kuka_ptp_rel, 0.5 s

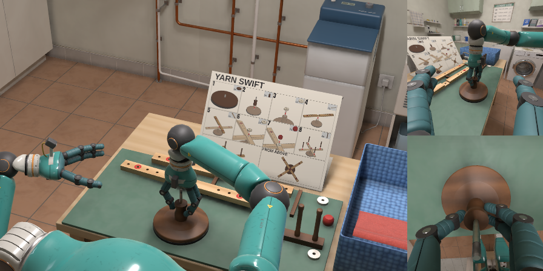R joints 109 22 -67 71 -94 96 -16, 520 70 78, -1 1 -100, -5 -100 -1, 30, tips 0 -24 146, 12 23 147, -12 23 147. L joints 28 37 40 121 -68 81 -126, 429 267 231, 43 -90 -7, -90 -43 0, 126, tips 0 75 145, 12 -74 147, -12 -74 147. Torso joints 416. Base. Camera -694 -413 1225, 78 27 -57, 34 -94 2

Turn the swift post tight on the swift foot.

R: PTP_REL {A1 0.86, A2 0.35, A3 -1.37, A4 0.32, A5 1.25, A6 -0.68, A7 -58.98}
R: GRIP(30.1)
